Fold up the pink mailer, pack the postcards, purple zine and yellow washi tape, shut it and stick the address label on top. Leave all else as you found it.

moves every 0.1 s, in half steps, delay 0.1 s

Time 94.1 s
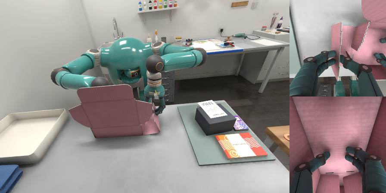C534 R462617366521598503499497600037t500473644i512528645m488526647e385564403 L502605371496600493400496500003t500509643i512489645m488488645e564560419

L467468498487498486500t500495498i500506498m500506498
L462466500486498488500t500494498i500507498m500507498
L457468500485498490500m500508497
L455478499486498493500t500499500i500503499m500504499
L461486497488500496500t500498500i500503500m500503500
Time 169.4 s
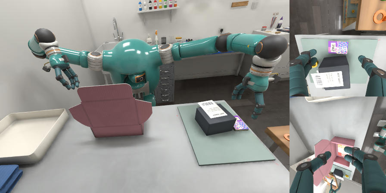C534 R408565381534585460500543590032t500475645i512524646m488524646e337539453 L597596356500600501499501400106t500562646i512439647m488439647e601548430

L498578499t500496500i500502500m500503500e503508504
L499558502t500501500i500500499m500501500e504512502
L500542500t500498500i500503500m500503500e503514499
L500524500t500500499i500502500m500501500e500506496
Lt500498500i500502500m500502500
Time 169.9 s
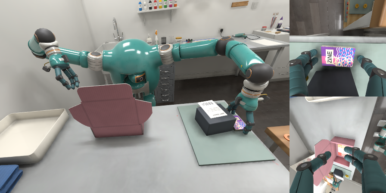C534 R409565381534585460500543590032t500475645i512524646m488524646e337539453 L596616356500600502499502400100t500559646i512441646m488442647e602552430

Lt500497500i500503500m500503500
L500504500t500499500i500501500m500500499
Lt500496500i500504500m500504500
Lt500488500i500512500m500512500
Li500513500m500513500
Lt500489500i500513500m500512500
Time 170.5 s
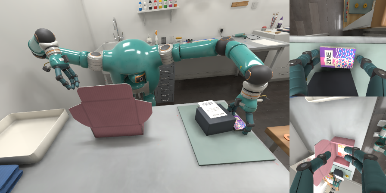C534 R408565381534585460500543590032t500475645i512524646m488524646e337539453 L596617356500600501499501400090t500555645i512447646m488448646e602552430

Lt500492500i500506500m500506500
Lt500504500i500501500m500501500
Lt500500501i500503501m500504501
hold
Lt500495500i500505500m500506500
Li500505500
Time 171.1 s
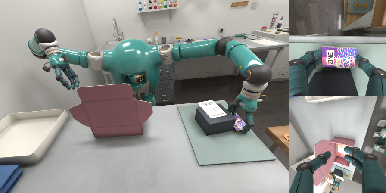C534 R408565381534585460500543590032t500475645i512524646m488524646e337539453 L596617356500600501499501400083t500554646i512453647m488454647e602552430

hold
hold
L500482500
L503460499
L503448499
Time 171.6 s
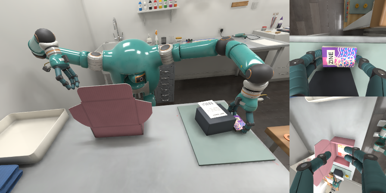C534 R409565381534585460500543591032t500475645i512524646m488524646e337539453 L596614356500600502499502400081t500553645i512455646m488455646e602552430

L502450501
L502470501
L500490500
hold
hold
hold
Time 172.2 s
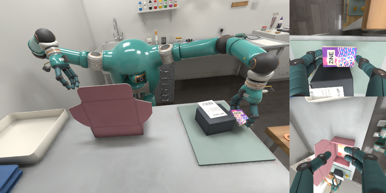C534 R409565381534585460500543590032t500475645i512524646m488524646e337539453 L597606356500600501499501400081t500553645i512455647m488455646e602550430

L495458502500504500500
L482420504500510500500
L450434510498528499500
L416470517498546499500
L398490521498554499500
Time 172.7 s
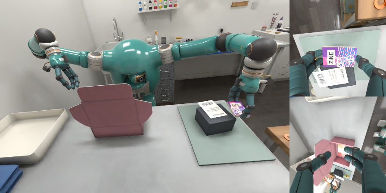C534 R408565381534585460500543590032t500475645i512524646m488524646e337539453 L586594359501600500479500402080t500553645i512455647m488455646e601547431

L391496522498558499500t500494501
L388498520500560500500e490492484
L388500520500560500500
L389500523498560499500
L389500523498560499500
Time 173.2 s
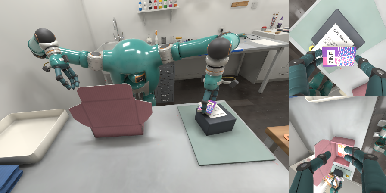C534 R409565381534585460500543590032t500475645i512524646m488524646e337539453 L555593365502600498429500429079t500552646i512455647m488455646e598546425

L390498521500558500500
L390498521500558500500e467498451
L391498522497558501500e461494450
L391498522497556501500e451498443
L392498516500548500500e444498439
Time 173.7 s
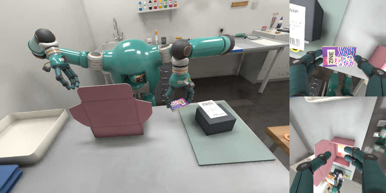C534 R409565381534585460500543590032t500475645i512524646m488524646e337539453 L525593371501600495403500477079t500552646i512455647m488455646e588546411

L393500510500538500500
L395500506500526500500
L398500501499516502500
L400502497
L401504495500502500500
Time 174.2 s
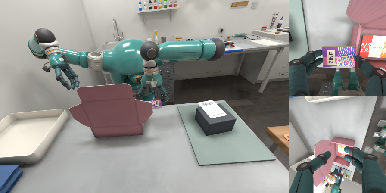C534 R409565381534585460500543591032t500475645i512524646m488524646e337539453 L496593372500600495400500499079t500552646i512455647m488455646e567546395

L401502495e412494461
L402502494e410490469
L402502494
L403504495
L410510496
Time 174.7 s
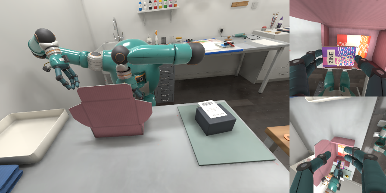C534 R409565381534585460500542591032t500475645i512524646m488524646e337539453 L469594371501600495400501500079t500552646i512455647m488455646e542544387

L424522494
L455546495
L487566495
L500570496
L502562496
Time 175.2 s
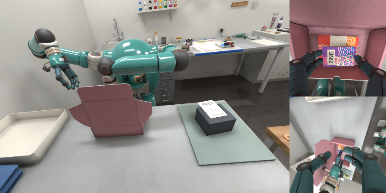C534 R409565381534585460500543591032t500475645i512524646m488524646e337539453 L458607370501600495400501500079t500552646i512455647m488455646e532551384

L501548498
L500534500
L500518500
hold
hold
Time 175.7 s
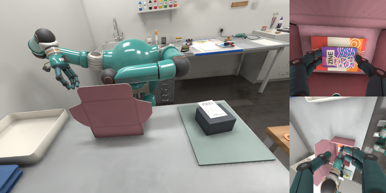C534 R409565381534585460500543590032t500475645i512524646m488524646e337539453 L458615369501600495400501500081t500552646i512454646m488455646e532556384

Lt500498500i500502500m500503500
Lt500501500i500501500m500501500
Lt500502500i500498500m500498500
Lt500502500i500497500m500497500
Lt500503500i500495500m500495500
Lt500504500i500493500m500491500
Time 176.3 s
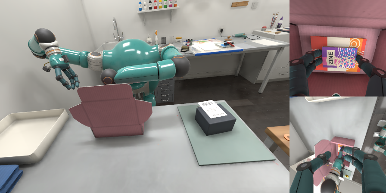C534 R408565381534585460500543590032t500475645i512524646m488524646e337539453 L458615369501600495400501500085t500555646i512452647m488454646e532556384

Lt500502500m500490501
Lt500499500m500490501
hold
Lt500498500m500495500
hold
Lt500499500
Lm500499500
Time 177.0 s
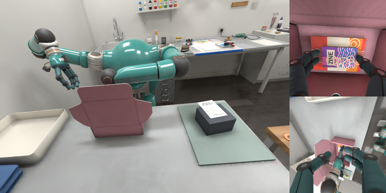C534 R408565381534585460500543590032t500475645i512524646m488524646e337539453 L458615369501600495400501500093t500555646i512446647m488443647e532556384

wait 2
L501458503t500492500i500509500m500508500
L503414508t500489500i500512500m500512500
L509398509i500512500e508440511
L517410511t500493500i500505500m500510500e516444513
L546440511t500496500i500503500m500505500
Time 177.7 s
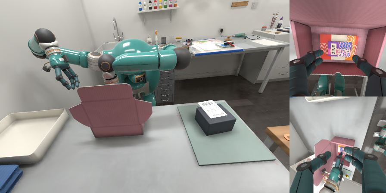C534 R409565381534585460500543590032t500475645i512524646m488524646e337539453 L459598371500600494400500500073t500545646i512457647m488454647e533548385

L575470512500500500500t500507500m500501500
L595490513t500503500i500505500m500503500
L603498515t500498500i500501500m500502500
L605502515i500502500
L605502515498500499500t500497500i500499500
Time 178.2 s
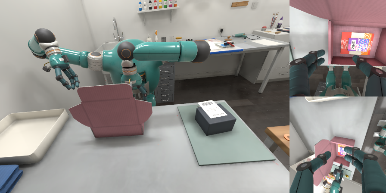C534 R409565381535585460500543590032t500475645i512524646m488524646e337539453 L482592375500600494400500500069t500545646i512460647m488459647e552543389

L605502515t500499500i500501500m500502500
L605502515t500499500i500499500m500501500e593502555
L604502514501500498500m500500499e585496562
L604500514m500499500
L605502515i500499500
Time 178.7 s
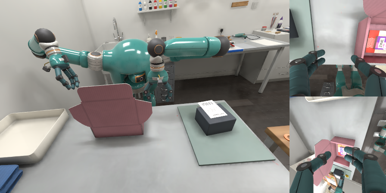C534 R409565381534585460500543590032t500475645i512524646m488524646e337539454 L511592378500600493400500500065t500543646i512460647m488460646e579544403

L605500515
L603502515498500499500
L603502515
L604500514
L604500514
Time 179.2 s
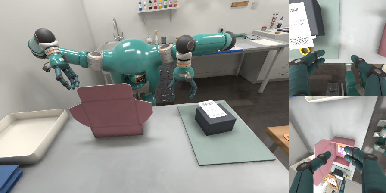C534 R409565381535585460500543590032t500475645i512524646m488524646e337539454 L543592382500600492400500500066t500542646i512460647m488459647e602545432

L604502514
L604502514498500499500
L605502515
L597500513
L559500508
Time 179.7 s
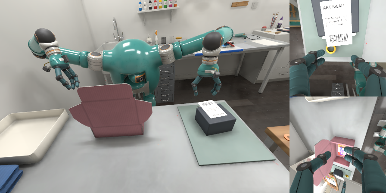C534 R409565381534585460500543590032t500475645i512524646m488524646e337539453 L572593386501600491400501500066t500542646i512460647m488459647e607542456

hold
L501500498
hold
L500508500
L500550500
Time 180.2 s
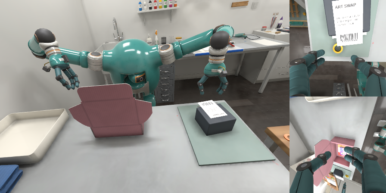C534 R408565381534585460500543590032t500475645i512524646m488524646e337539453 L574593386501600491400501500066t500542646i512459647m488459647e607541458

L500590500t500496500i500504500m500504500
L500594500t500497500i500502500m500502500
L500576500t500493500i500505500m500505500
L498558499t500499500i500501500m500501500
L500544500t500495499i500504500m500505500
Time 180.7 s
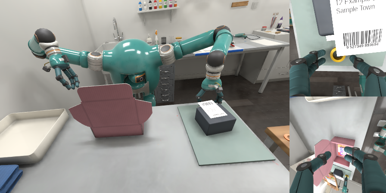C534 R409565381534585460500543590032t500475645i512524646m488524646e337539453 L574615386501600492400501500058t500537646i512463647m488462647e607543456

L499524502t500501500i500501500m500501500
Li500499500
Li500499500
hold
Lt500502500
L499506502m500501501
L499502502t500497500i500504500m500504501
Lt500488500i500512500m500512501
Lt500488500i500512500
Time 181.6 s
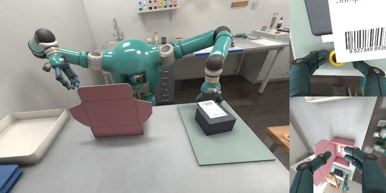C534 R408565381534585460500543591032t500475645i512524646m488524646e337539453 L574617386502600491400502500057t500537645i512464647m488463646e607543456

L497502501t500489500i500512500m500512500
Lt500495500i500505500m500513499
Lt500498499i500502499m500502499
Lt500494498i500506498m500500499
Lt500490497i500510497m500501499
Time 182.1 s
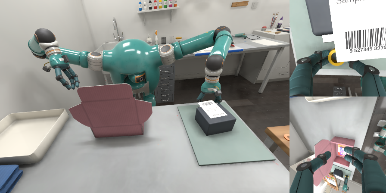C534 R408565381534585460500543590032t500475645i512524646m488524646e337539453 L574616386502600491400502500038t500527646i512472647m488470647e607543456

Lt500489497i500511497m500504499
Lt500489497i500511497m500505499
Li500512497
hold
Lm500504500
L499498502
L498480508
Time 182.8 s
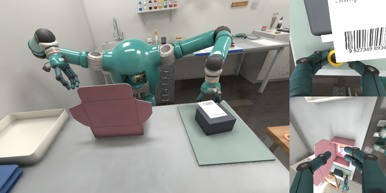C534 R408565381534585460500543590032t500475645i512524646m488524646e337539453 L574617386501600491400501500036t500525645i512473647m488471646e607543456

L497458514
L498448517e500494525
L497452519e500498521
L499470511
hold
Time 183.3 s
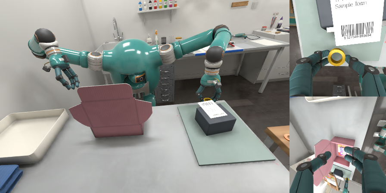C534 R409565381534585460500543590032t500475645i512524646m488524646e337539453 L573606390501600491400501500036t500525645i512473647m488471646e607542462

hold
hold
L492458498
L480424494
L448440486498500499500
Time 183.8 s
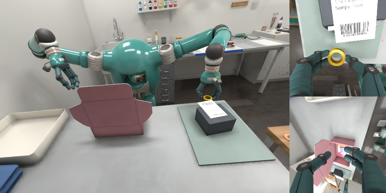C534 R409565381534585460500543591032t500475645i512524646m488524646e337539453 L573602390501600491400501500036t500525645i512473647m488471646e607541461

L418474475
L400492470498500499500
L394498469497500501500
L392498468
L392498468497500501500e461508394
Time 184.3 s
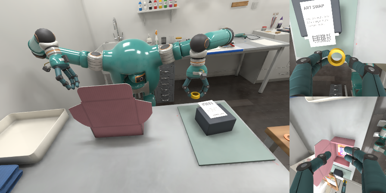C534 R409565381534585460500543591032t500475645i512524646m488524646e337539453 L551594384501599489400501500036t500525645i512473647m488471646e605544441

L392498468496500503500e449502399
L394498469e439504400
L395498472497500501500e434504407
L398500476e428498417
L399500481
